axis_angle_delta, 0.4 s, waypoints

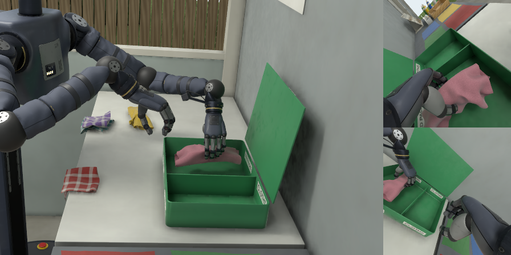R 539 -151 292, 16 6 -99, 93 33 17, 26, tips 15 26 124, 21 67 125, 4 67 125, -12 67 122, -28 69 109. L 633 146 105, -3 8 -100, -33 94 9, 48, tips 16 -11 125, 21 -74 126, 4 -73 125, -13 -72 122, -28 -69 109. Base. Camera 917 -1326 832, -21 89 -39, 96 26 8

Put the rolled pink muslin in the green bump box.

right position: 0.0 0.0 0.0; gripper: 2.5; thumb: 0.0 0.0 0.0; index: 0.0 0.0 0.0; middle: 0.0 -0.1 0.0; ring: 0.0 0.0 0.0; little: 0.0 0.0 0.0
left position: 0.0 0.0 -3.6; rotation: 0.10 -0.98 -0.17 0.1; gripper: 3.3; thumb: 0.0 -2.6 -0.4; index: 0.0 1.3 -0.2; middle: 0.0 0.7 -0.2; ring: 0.0 0.3 -0.1; little: 0.0 0.0 0.0
base: 0.0 0.0 0.0
